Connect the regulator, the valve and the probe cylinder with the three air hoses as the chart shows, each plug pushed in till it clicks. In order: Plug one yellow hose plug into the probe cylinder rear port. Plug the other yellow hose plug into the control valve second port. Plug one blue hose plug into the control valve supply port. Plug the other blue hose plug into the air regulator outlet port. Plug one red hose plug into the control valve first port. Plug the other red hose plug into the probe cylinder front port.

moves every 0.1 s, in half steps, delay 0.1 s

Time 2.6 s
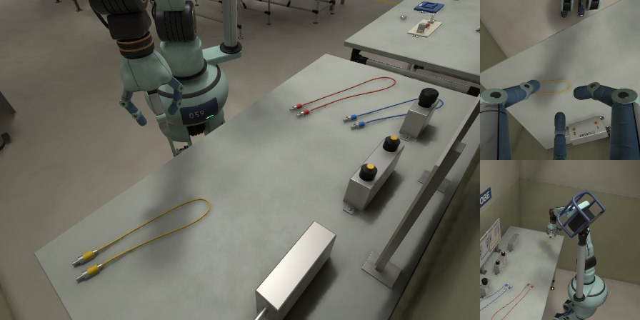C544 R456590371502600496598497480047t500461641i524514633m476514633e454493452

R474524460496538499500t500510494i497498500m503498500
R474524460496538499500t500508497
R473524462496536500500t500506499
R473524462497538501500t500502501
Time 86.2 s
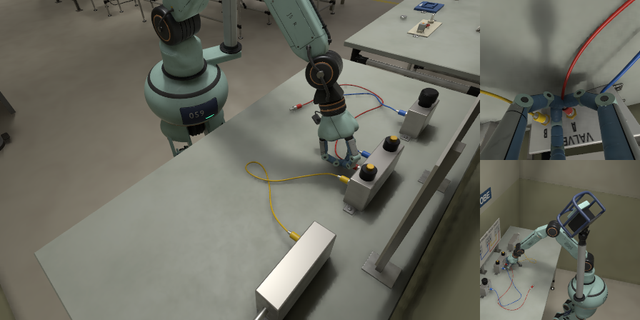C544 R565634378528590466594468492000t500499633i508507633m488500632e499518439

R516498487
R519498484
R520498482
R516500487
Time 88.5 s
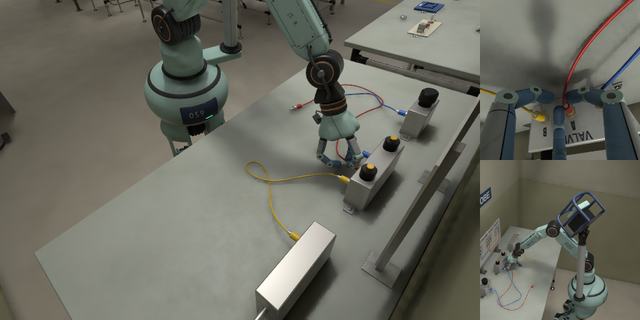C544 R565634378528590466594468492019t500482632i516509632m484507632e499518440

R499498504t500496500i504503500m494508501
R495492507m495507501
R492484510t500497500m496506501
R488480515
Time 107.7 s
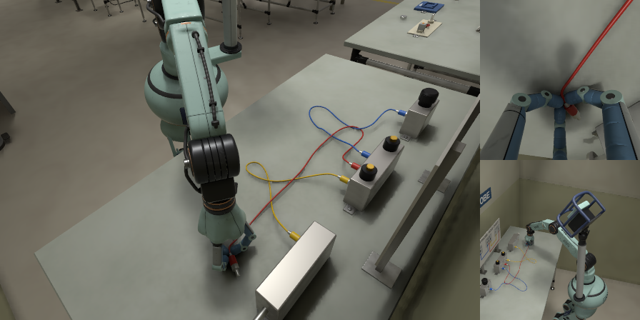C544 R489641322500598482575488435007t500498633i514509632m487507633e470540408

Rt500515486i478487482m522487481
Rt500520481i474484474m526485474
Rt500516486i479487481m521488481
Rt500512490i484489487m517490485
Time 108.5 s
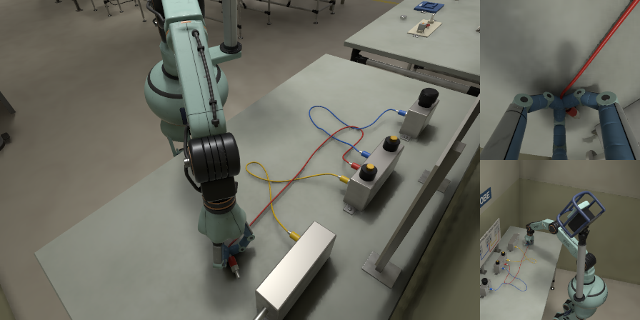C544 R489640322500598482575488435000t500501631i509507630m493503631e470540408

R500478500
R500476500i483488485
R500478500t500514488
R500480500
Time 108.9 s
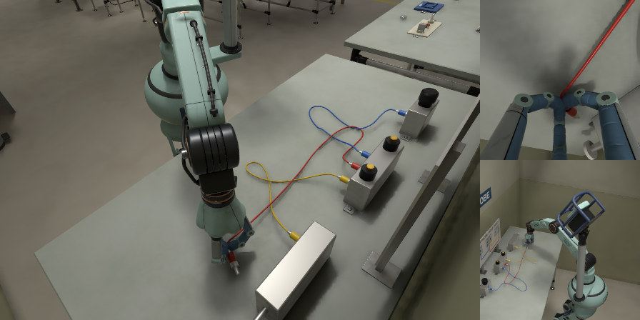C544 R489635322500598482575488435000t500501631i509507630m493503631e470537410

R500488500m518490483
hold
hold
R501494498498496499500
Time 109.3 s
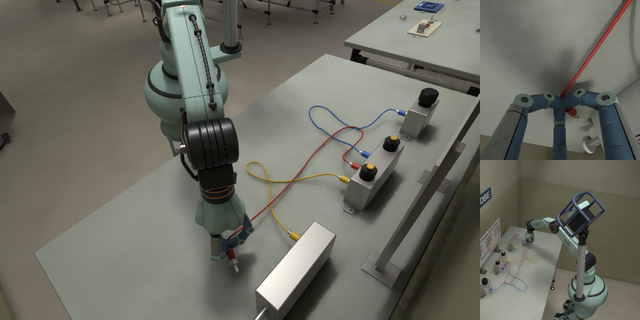C544 R489633322500598482575488435000t500501631i509507630m493503631e470536410

R501490496496490499500i482488484
R503490491493478497500
R506494485489466494500
R510500480487456489500
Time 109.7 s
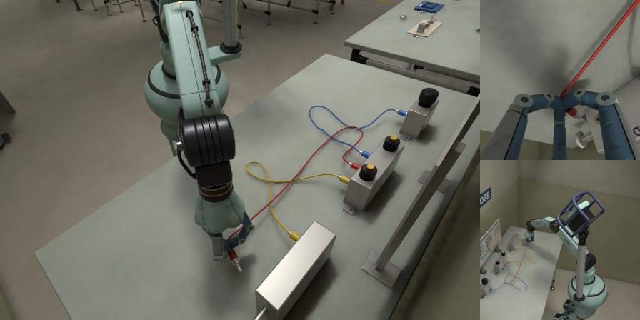C544 R490631320506597477584483449000t500501631i509507631m493503631e469534411

R511506476487454489500
R512512474489462489500t500515487i481487483m520490481
R516516474493472491500m519490481
R514514480495484496500t500514488i482488484m519490482
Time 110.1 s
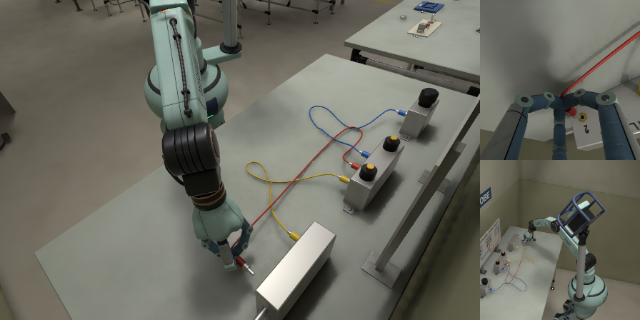C544 R494633314520594473593473476000t500501631i509507631m493503632e466538408

R509510488
R504506495
R503502497
hold
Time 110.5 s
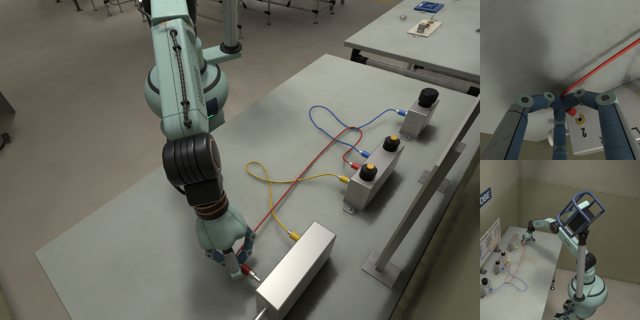C544 R495635313521594473594473479000t500501631i509507631m493503632e466540407

hold
hold
R503498497504504501500
R507496494507506503500
R509498493506506502500
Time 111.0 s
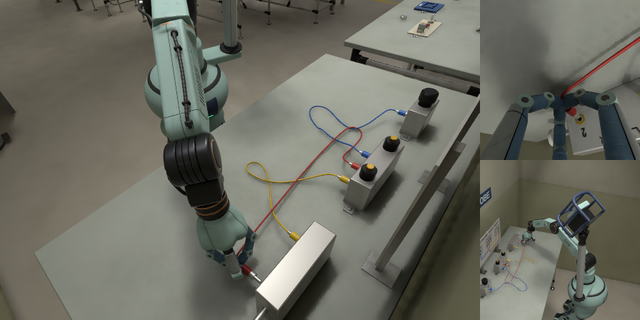C544 R496635312520595474594474476000t500501631i509507631m493503632e467543406

R507498492503504503500
R507498492
R509500493
R509500493
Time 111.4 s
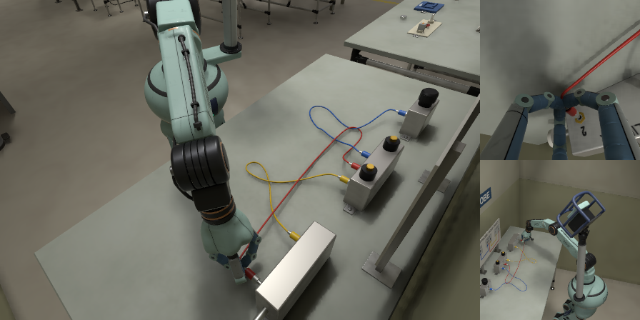C544 R497634310517595476593476473000t500501631i509507631m493503632e468546405

R507500492499500497500
R508500490497500497500
R510502491495500496500t500515486i481487482m520489480
R509502493t500517484i478486479m521489477
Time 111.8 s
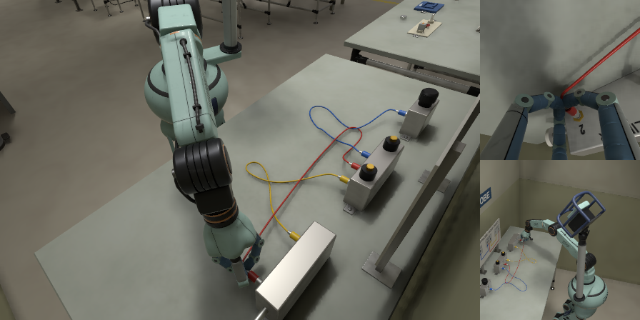C544 R498634309519595475593474474000t500501631i509507631m494502631e469547405

R506500496499500497500t500519482i476485476m523488474
Rt500520481i476484474m524488473
hold
hold
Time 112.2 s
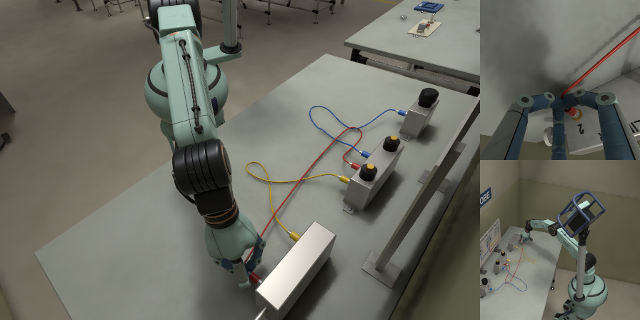C544 R499635309520594474593473474000t500501631i508507631m493501631e468547405

R508498496
R511496493
R515496489m526489472
R518498485
R519498484
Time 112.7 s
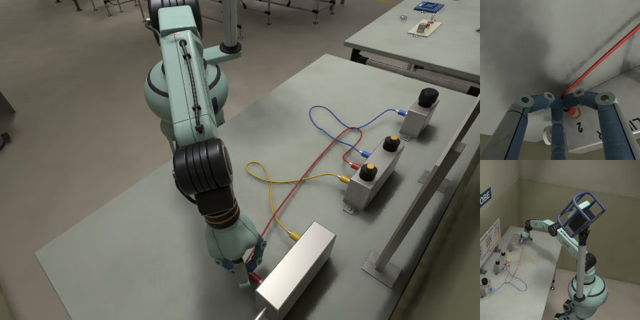C544 R500634308520594474593473474000t500501631i508506631m491499631e469549404

R519500484
R516498485
R516498487
R512498492
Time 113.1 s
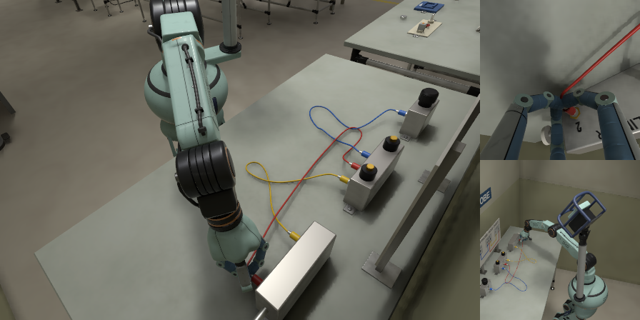C544 R501634307520594474593473474000t500500631i508506630m491498631e469551404

R505498498
R502498501i476485475
R499498504
hold
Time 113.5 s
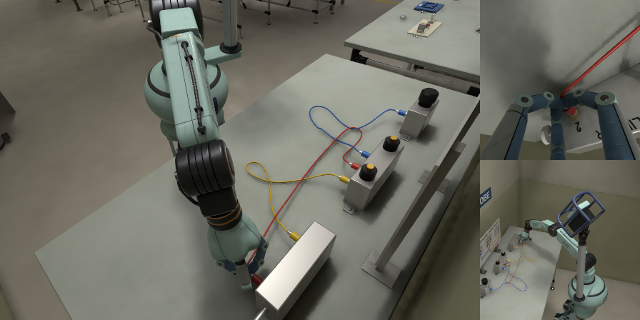C544 R501634308521594474593472474000t500501631i508506631m491499631e469548405

hold
R500498500t500519482m526489473
Rt500511488i482487483m520492481
Rt500495497i495495495m506500494
Rt500483502i505501501m496509500
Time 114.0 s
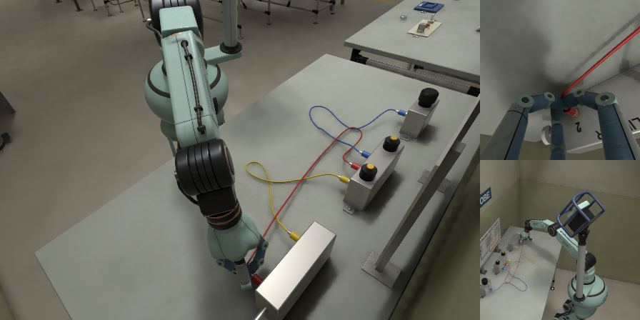C544 R500634308521594474593473474000t500501631i508506631m491499632e469548405

Rt500482502i507503502m495510501
Rt500483503i507504503
Rt500492501i505503502
Rt500499500i502501501
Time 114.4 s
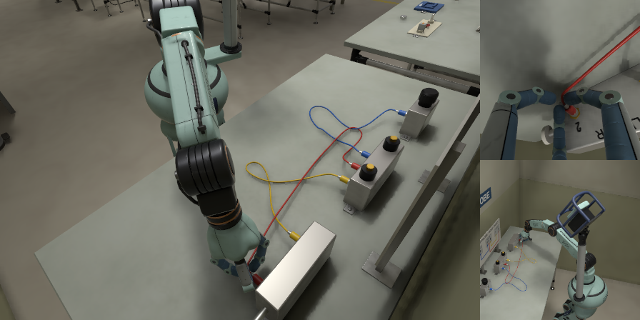C544 R500634308521594474593473474019t500481633i515509633m486508632e469548405

Rt500500499i502501500m497502501
R499500504
R496496505t500497500i503502499m495503500
R493490508t500497500
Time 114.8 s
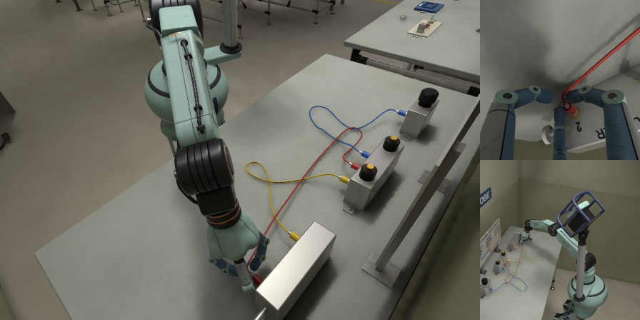C544 R500634308521594474593473474022t500481632i517510633m484509633e469547405

R490486509t500497500
R488480510
R487470512
R476448525i501500500
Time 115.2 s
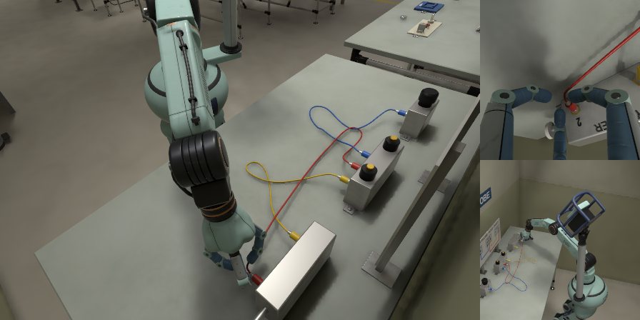C544 R498631310521594473593472474029t500477632i519511632m480511632e468543407

R463426535
R454416543
R453418546
R453420546
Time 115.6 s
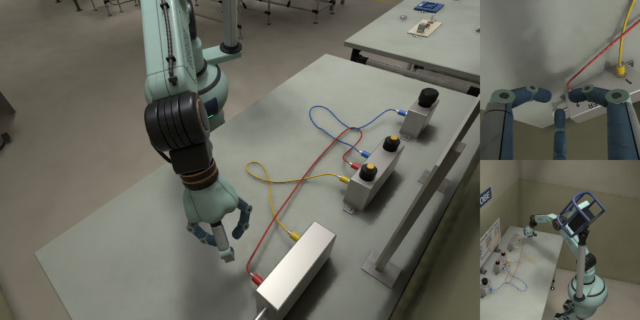C544 R490614318521594473592472474030t500477632i520511632m480511632e463523417

R451420546
R457432542
R464446534
R477466521
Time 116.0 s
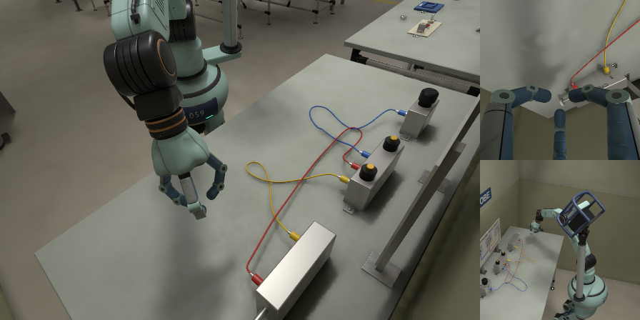C544 R480598328521594473592472474030t500477632i520511632m480511632e458510427

R487480512
R493492506
hold
hold
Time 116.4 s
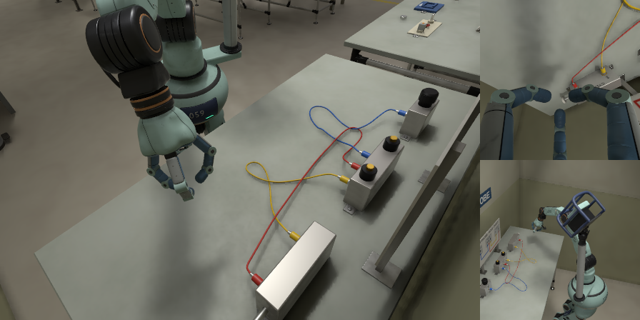C544 R477594331521594473593472474030t500477632i520511632m480511632e457508429

hold
hold
hold
hold
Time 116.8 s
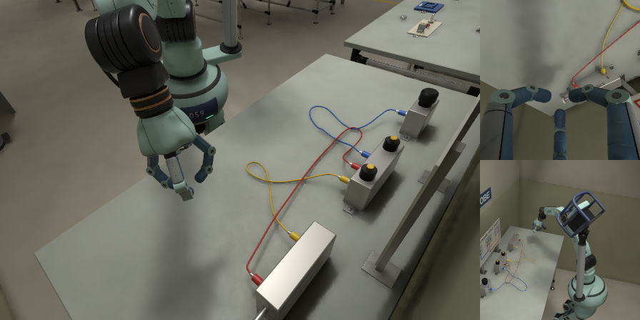C544 R477594330520594474593473474030t500477632i520511632m480511632e457508429

hold
hold
hold
hold
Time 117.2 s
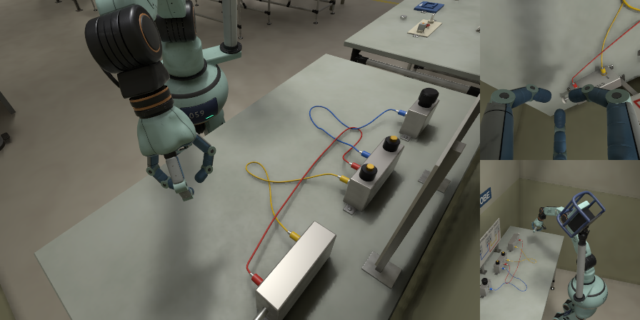C544 R477594330520594474593473474030t500477632i520511632m480511632e457508429

done
